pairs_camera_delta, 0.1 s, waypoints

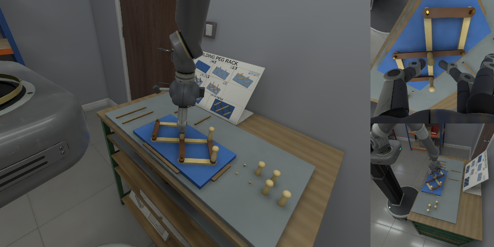R -8 -1 667, -4 78 63, 8 -62 78, 31, tips 0 -28 176, 30 122 159, 0 26 178, -30 124 157. Base. Camera 493, 6 -83 -56

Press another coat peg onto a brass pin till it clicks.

position x=+8 y=-18 z=-19 rotation rx=-0.7 ry=-0.4 rz=+0.5 thumb thumb_x=+0 thumb_y=-1 thumb_z=+0 index index_x=+0 index_y=+2 index_z=-2 middle middle_x=+0 middle_y=+1 middle_z=-1 ring ring_x=+0 ring_y=+1 ring_z=+0 | base forward=+0 left=+0 turn_left=+0.0
